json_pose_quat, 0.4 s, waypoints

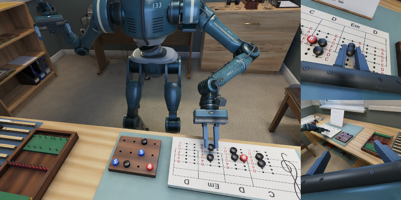R 294 -360 1099, 75 59 -31, 64 -76 10, 110. L 596 298 828, 81 6 -58, 7 -100 0, 21. Base. Camera 1001 184 1349, -76 -16 -63, -16 99 -6
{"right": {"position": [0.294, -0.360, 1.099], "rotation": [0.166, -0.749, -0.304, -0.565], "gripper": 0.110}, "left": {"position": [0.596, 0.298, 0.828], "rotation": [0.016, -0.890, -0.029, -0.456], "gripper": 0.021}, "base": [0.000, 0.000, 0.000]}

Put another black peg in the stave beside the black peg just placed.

{"left": {"position": [0.595, 0.298, 0.807], "gripper": 0.000}}
